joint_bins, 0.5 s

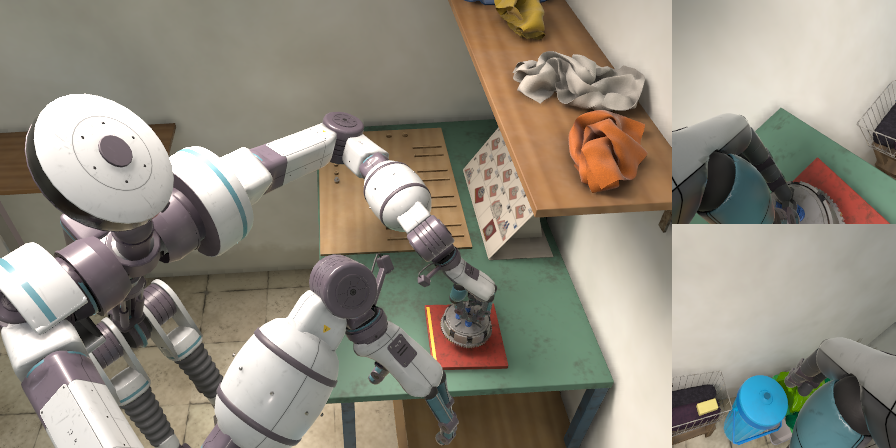R joints 108 14 -58 105 52 -114 70, 687 100 458, 0 1 -100, 100 0 0, 119, tips 21 -14 152, 30 130 154, 6 130 155. L joints -6 73 22 123 43 -69 58, 556 549 127, 0 0 -100, -89 -45 0, 0, tips 22 -44 152, 24 -73 155, 9 -55 88. Torso joints 473. Base. Camera 959 -336 1351, -50 52 -69, 75 66 -4

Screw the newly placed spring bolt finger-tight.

128 128 128 128 128 128 128 255 128 128 128 128 128 128 128 128 128 128 128 128 128 128 128 128 0 125 122 126 129 134 126 128 128 128 128 128 128 128
